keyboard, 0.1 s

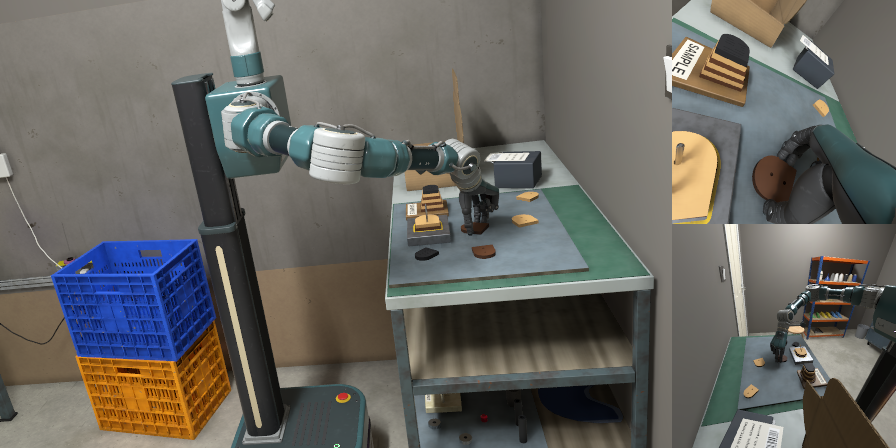R 252 583 1443, 0 100 0, 54 0 84, 50, tips 15 13 124, 24 79 125, 7 79 125, -10 40 61, -21 40 54. Camera 1458, -5 35 94, 99 15 0

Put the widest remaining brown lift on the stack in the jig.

> r4 e1 x16 little -1 0 -1
